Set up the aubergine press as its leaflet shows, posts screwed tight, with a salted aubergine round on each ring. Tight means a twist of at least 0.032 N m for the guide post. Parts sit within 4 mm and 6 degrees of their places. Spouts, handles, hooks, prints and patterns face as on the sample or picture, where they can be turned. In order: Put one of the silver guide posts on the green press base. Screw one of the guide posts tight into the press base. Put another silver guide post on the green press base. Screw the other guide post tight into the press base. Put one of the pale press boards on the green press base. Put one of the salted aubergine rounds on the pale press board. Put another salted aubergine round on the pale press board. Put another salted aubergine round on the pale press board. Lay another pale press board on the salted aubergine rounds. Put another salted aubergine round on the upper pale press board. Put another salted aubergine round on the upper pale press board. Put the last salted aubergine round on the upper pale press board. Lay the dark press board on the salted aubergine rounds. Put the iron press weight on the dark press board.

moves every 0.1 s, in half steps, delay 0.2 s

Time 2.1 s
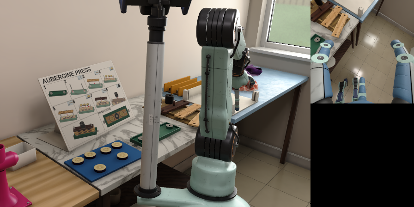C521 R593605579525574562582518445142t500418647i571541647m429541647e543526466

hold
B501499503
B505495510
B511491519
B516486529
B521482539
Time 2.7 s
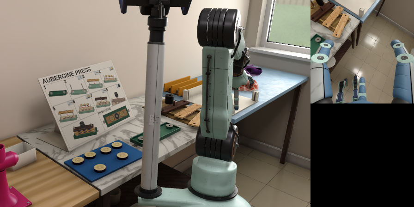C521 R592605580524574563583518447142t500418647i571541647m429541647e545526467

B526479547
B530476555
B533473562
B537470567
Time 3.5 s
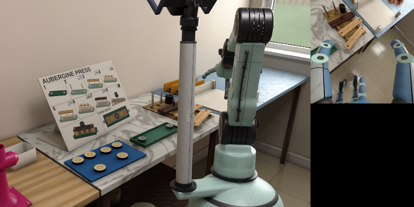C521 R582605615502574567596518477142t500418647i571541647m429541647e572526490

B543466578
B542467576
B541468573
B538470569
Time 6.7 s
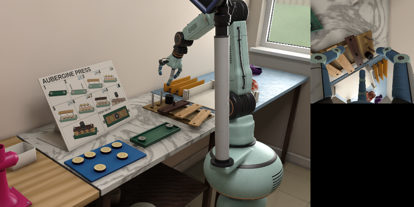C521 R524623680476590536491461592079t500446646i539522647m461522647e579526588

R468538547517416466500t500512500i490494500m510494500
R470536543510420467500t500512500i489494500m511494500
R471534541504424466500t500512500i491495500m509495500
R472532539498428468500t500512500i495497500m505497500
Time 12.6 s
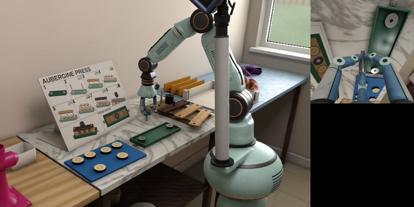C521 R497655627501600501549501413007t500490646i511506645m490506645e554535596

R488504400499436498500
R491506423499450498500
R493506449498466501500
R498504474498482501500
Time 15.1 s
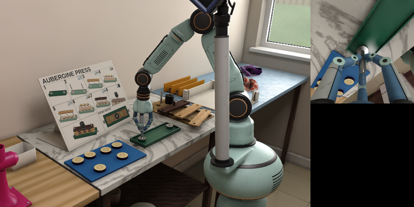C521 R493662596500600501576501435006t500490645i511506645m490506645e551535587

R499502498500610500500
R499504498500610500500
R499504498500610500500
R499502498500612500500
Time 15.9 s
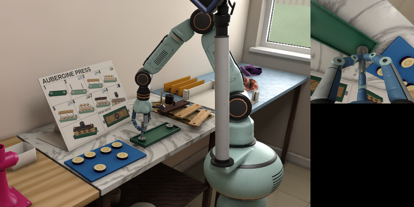C521 R493662597500600501429501430006t500489646i511506645m491505645e551535587

R497502500498610501500
R497502500500612500500t501514492m516493490
R496504498500610500500
R496504498500608500500
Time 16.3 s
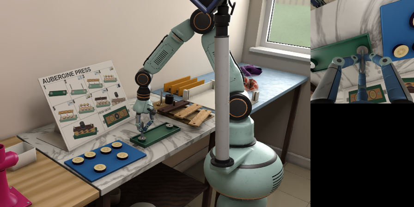C521 R493662597500600500400500506006t500489646i511506645m490505645e551535587

R497502500500610500500
R497502500500610500500
R497502500501610502500
R497502500501612502500
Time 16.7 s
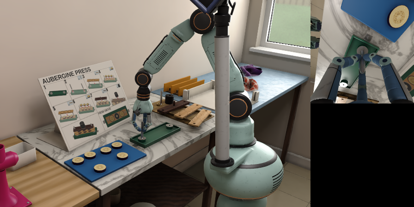C521 R493662596500600500437500577006t500489646i510506645m490505645e550535587

R497502500500610500500
R496502501500608500500
R496502501500610500500
R497502500500610500500
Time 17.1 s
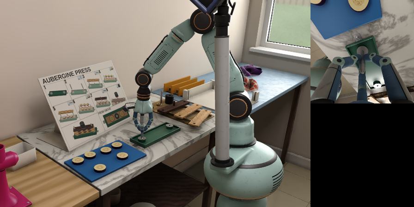C521 R493662596500600500515500599006t500489645i510506645m490505645e551535587

R498502501500610500500
R498502501500612500500
R498502501500604500500
R498502501502562499500
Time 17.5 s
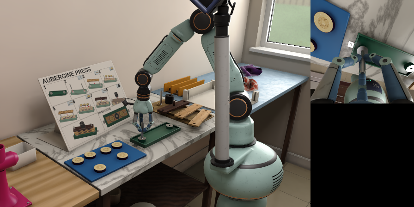C521 R493662596500600500583500556007t500489645i510506645m490506645e551535587

R498502501502522499500
hold
hold
Rt501510495i486492491m512494493
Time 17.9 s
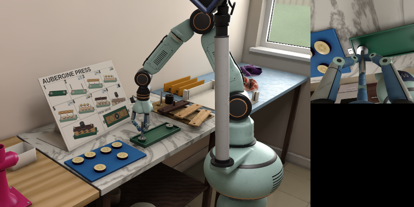C521 R493662596501600501599499510007t500490645i510506645m490506645e550535587

Rt500504498i495497497m504498498
Rt500499500i501500500m499500500
Rt500497500i503501500m498501500
R500504500t500497500m498501500
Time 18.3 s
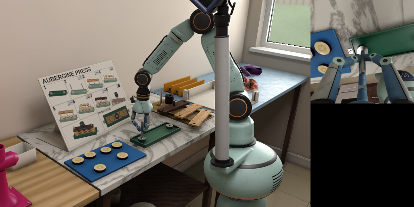C521 R493662596501600501599499510008t500489645i511507645m489506645e550535587

Ri502501500
Ri501500500m499501500
hold
R500498500500492500500t500498500i501500500
R500500500500454500500t500497501i501501501m499501501
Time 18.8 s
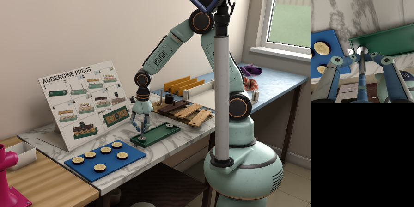C521 R493663596501600501599499510014t500486645i513508645m487507645e550535587

R500500500500412500500t500497501i502501501m498501501
R500500500498394501500
R500500500498390501500
R500500500500392500500t500499500
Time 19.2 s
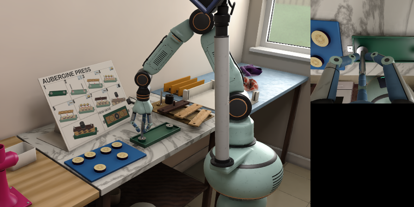C521 R493663596500600501590499543017t500483646i514508646m486508646e550535587

R500500500500392500500
R500500500500390500500
R500500500500390500500
R500500500500390500500
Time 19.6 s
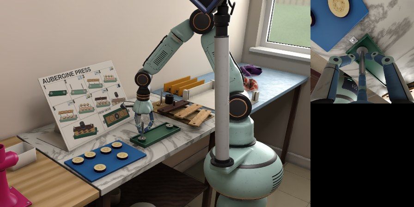C521 R493663596500600501529499596019t500482646i515508646m485509646e550535587

R500500500500392500500
R500500500500390500500
R500500500500390500500
R500500500500392500500
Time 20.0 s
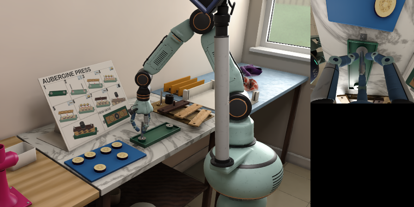C521 R493663596500600501448499585019t500482646i515508646m485509646e550535587

R500500500500390500500
R500500500500390500500
R500500500500390500500
R500500500502392499500
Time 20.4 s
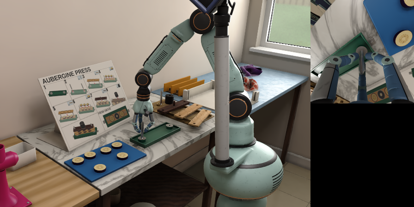C521 R493663596500600501402499519019t500482646i515508646m485509646e550535587

R500500500502392499500
R500500500500390500500
R500500500499392498500
R500500500500390500500
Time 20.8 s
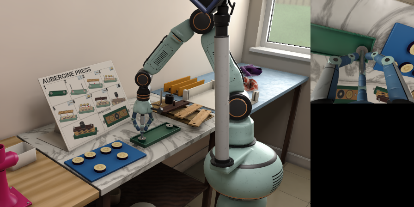C521 R493663596500600501421501439019t500482646i515508646m485509646e550535587

R500500500500390500500
R500500500500392500500
R500500500500390500500
R500500500500390500500
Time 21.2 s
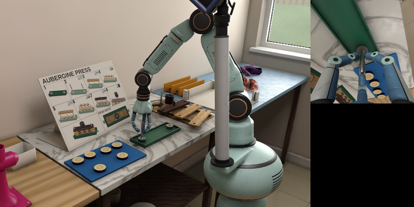C521 R493663596500600501492501400019t500482646i515508646m485509646e550535587

R500500500500390500500t500504500i496498500m504498500
R500500500500392500500
R500500500500398500500t500504500i496498500m504498500
R500500500500438500500t500504500i496498500m504498500
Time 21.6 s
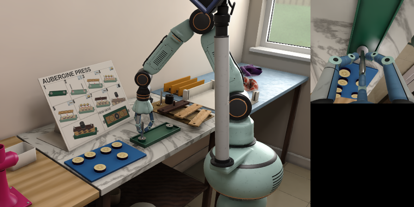C521 R493663596500600501568500427018t500483646i515508646m485508647e550535587

R500500500500486500500t500501500i498499499m502499499
R498500501500542500500t500505497i492495495m508496495
R498500501500588500500t500509494i486492491m513492491
R500500500500608500500t500510495i485491491m514491491
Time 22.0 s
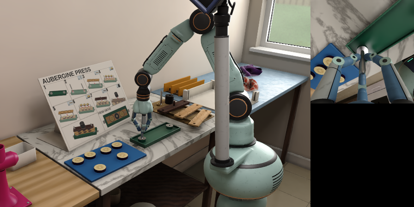C521 R493663596500600501594500465010t500487647i512507647m489507647e550535587

R500500500501608502500t500510495i484491490m515491491
R500498500501608502500t500511494i482490488m516490489
R500498500500610500500t500512493i481490487m517490488
R500500500500610500500i481490488
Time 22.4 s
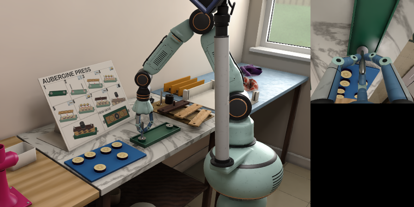C521 R493663596500600501546501411007t500489645i511506646m490506645e550535587

R500498500500610500500i481491488m517490489
R499498498500610500500
R499498498500610500500
R500498500500608500500
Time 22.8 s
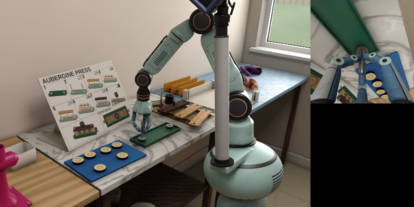C521 R493663596500600501465501406007t500489645i511505646m491505645e550535587

R500498500500610500500
R499498498500612500500
R499498498500610500500
R499498498500608500500
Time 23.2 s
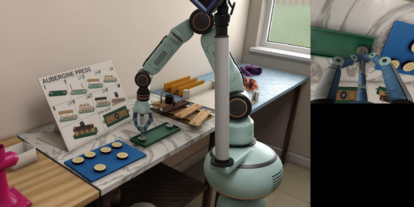C521 R493663596500600501407501463007t500488645i510505646m491505645e550535587

R499498498500610500500
R497498500501610502500
R497498500501610502500
R499498498500610500500
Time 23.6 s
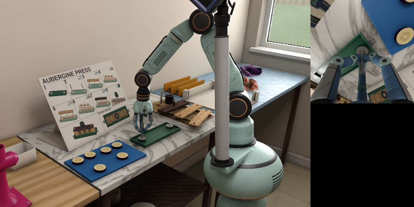C521 R493663596501600501410500544007t500488645i510505645m490505646e550535588

R497498500500610500500
R497498500501610502500
R497498500501610502500
R497498500501610502500
